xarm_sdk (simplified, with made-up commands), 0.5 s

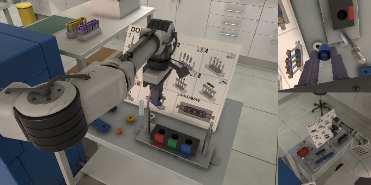R 679 -360 126, -1 0 -100, -100 -4 1, 21. Base. Camera 167 -597 579, 68 41 -61, 50 -86 -1
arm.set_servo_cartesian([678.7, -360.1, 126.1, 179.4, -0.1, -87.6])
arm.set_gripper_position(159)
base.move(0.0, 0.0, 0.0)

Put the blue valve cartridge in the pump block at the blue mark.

arm.set_servo_cartesian([643.7, -471.5, 117.1, 179.1, -0.4, -87.6])
arm.set_gripper_position(100)
